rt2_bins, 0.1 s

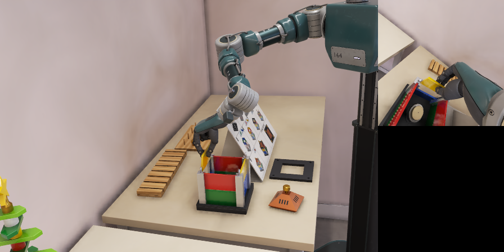R 626 -92 171, 6 -10 -99, 64 -76 11, 1, tips 15 38 125, 24 53 126, 6 54 125, -10 43 56, -22 41 51. Base. Camera 1222 892 714, -45 -81 -36, -85 51 -9

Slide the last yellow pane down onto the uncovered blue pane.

0 128 128 127 130 130 128 254 128 128 128 128 128 128 128 128 128 128 128 128 128 128 128 128 128 128
